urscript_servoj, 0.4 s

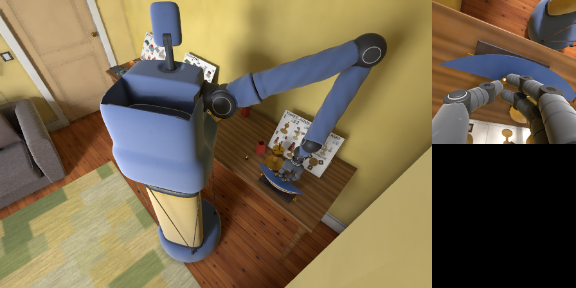R joints -15 123 -85 136 18 -11 13, 114 -653 944, 11 6 -99, 25 96 8, 0, tips 0 -13 176, 15 13 178, -15 5 176. Torso joints 853. Base. Camera -738 -439 2082, 65 17 -74, 25 -97 0
servoj([-0.2667, 2.1462, -1.4873, 2.3758, 0.3223, -0.1979, 0.2325])
rq_move(255)
set_thumb([0.000, -0.013, 0.176])
set_index([0.015, 0.013, 0.178])
set_middle([-0.015, 0.005, 0.176])
set_torso([0.853])
set_base([0.000, 0.000, 0.0000])

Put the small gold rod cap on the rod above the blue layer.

servoj([-0.2673, 2.1332, -1.4799, 2.3669, 0.3171, -0.2020, 0.2357])
set_thumb([0.000, -0.009, 0.175])
set_index([0.015, 0.005, 0.175])
set_middle([-0.015, 0.006, 0.176])
set_base([0.000, 0.000, 0.0002])
